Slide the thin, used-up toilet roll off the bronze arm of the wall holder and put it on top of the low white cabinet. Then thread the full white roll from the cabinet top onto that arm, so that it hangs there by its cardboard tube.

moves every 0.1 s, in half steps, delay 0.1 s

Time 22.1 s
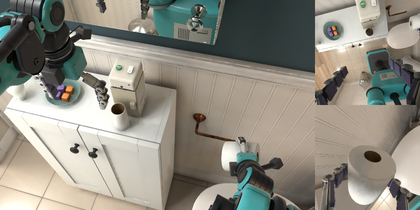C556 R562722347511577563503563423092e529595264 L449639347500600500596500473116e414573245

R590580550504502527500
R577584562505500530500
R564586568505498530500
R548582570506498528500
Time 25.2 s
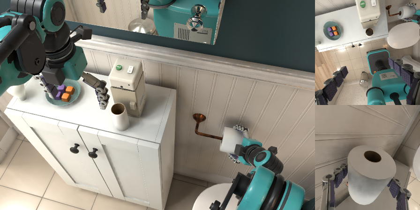C556 R563753377484572568479564426092e543631285 L449639347500600500596500473116e414573245

R431502518
R446506513
R465514508
R480518503
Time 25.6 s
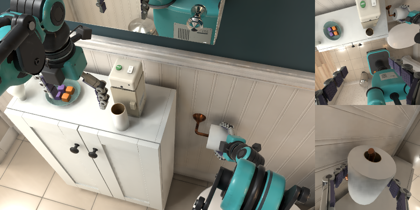C556 R551754380484572567479564426092e537631289 L449639347500600500596500473116e414573245

R491514501
hold
R498500499
hold
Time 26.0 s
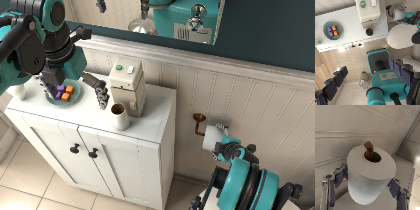C556 R549757381484572568479564426092e536633290 L449639347500600500596500473116e414573245

hold
R498500499500500500524
hold
hold
hold
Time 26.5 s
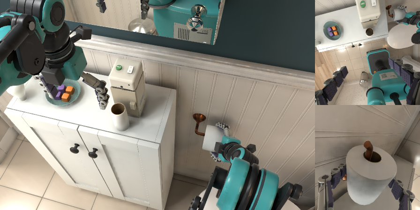C556 R549757381483572567479564426108e536634290 L449639347500600500596500473116e414573245

hold
hold
R500490494
R504480484
